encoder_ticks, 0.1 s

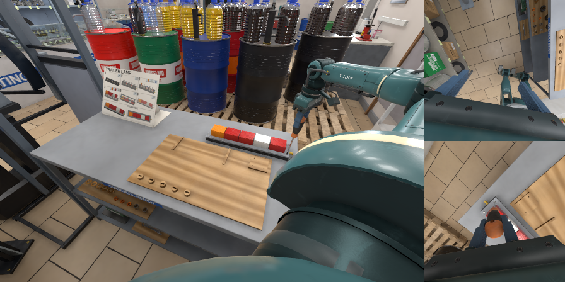R joints 46 99 -57 73 -82 82 157, 295 -685 205, 0 -1 -100, 4 100 -1, 31. L joints 144 61 -115 92 117 -112 31, 401 360 463, 0 -1 -100, 0 -100 1, 110. Torso joints 405. Base. Head -40 40. Camera 95 -55 583, 58 -49 -65, -64 -77 0
2575,3176,1400,2874,1119,2980,3837,31,3682,2739,743,3099,3379,779,2404,110,405,0,0,2048,1592,2506

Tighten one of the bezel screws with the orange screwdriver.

2571,3178,1402,2876,1123,2976,3568,21,3682,2738,743,3099,3379,779,2404,110,406,0,0,2048,1593,2506
